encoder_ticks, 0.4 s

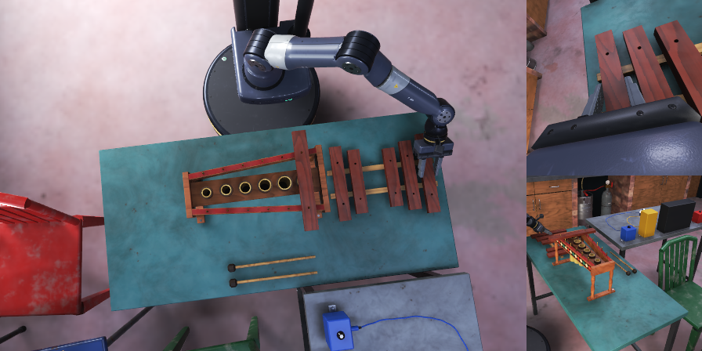R joints -59 55 54 -54 54 86, 535 504 32, 77 0 -64, 0 -100 0, 40. Torso joints 286. Base. Camera 614 -73 1306, -11 2 -99, 12 99 0
1378,2672,2666,1433,2666,3025,40,286,0,0,2048

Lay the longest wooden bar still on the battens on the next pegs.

1379,2657,2659,1447,2678,3002,30,286,0,0,2048
